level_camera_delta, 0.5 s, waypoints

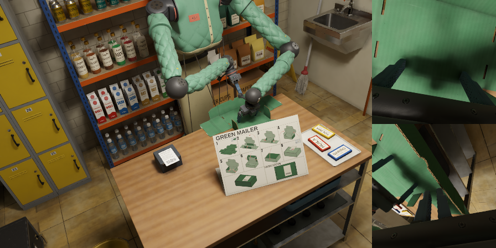R 170 1160 1717, 31 84 -44, -3 47 88, 12. L 188 1241 1559, -15 94 31, 90 0 43, 108. Base. Camera 2058, -9 62 78, 99 15 0

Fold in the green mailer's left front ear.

R565547564514526476488 L499514504500501500501 B500500500
